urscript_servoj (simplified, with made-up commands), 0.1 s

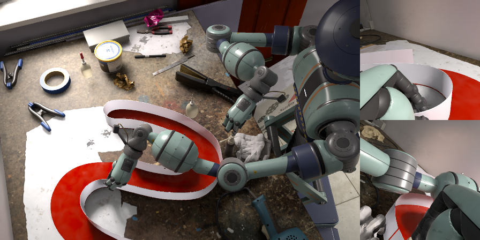R joints 85 13 -69 133 -130 91 -113, 368 105 1085, 18 17 -97, 69 68 25, 0, tips 21 44 80, 18 48 125, 6 43 75, -10 40 67. L joints 74 9 -51 49 2 -91 114, 801 238 997, 52 2 -85, -12 -99 -9, 0, tips 16 -39 124, 23 -52 125, 6 -52 124, -10 -43 56. Torso joints 383. Camera 566 769 2206, -1 -54 -84, -100 2 0
right: servoj([1.4753, 0.2318, -1.2087, 2.3295, -2.2749, 1.5962, -1.9718])
right: rq_move(255)
right: set_thumb([0.021, 0.044, 0.080])
right: set_index([0.018, 0.048, 0.125])
right: set_middle([0.006, 0.043, 0.075])
right: set_ring([-0.010, 0.040, 0.067])
left: servoj([1.2862, 0.1649, -0.8850, 0.8492, 0.0403, -1.5823, 1.9897])
left: rq_move(255)
left: set_thumb([0.016, -0.039, 0.124])
left: set_index([0.023, -0.052, 0.125])
left: set_middle([0.006, -0.052, 0.124])
left: set_ring([-0.010, -0.043, 0.056])
set_torso([0.383])

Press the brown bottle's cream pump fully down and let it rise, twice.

right: servoj([1.4565, 0.2369, -1.2318, 2.3348, -2.3043, 1.5860, -1.9697])
right: set_thumb([0.021, 0.045, 0.080])
right: set_index([0.017, 0.048, 0.124])
left: servoj([1.2859, 0.1623, -0.8855, 0.8368, 0.0410, -1.5761, 1.9900])
left: set_thumb([0.016, -0.050, 0.120])
left: set_index([0.022, -0.049, 0.123])
left: set_middle([0.006, -0.048, 0.122])
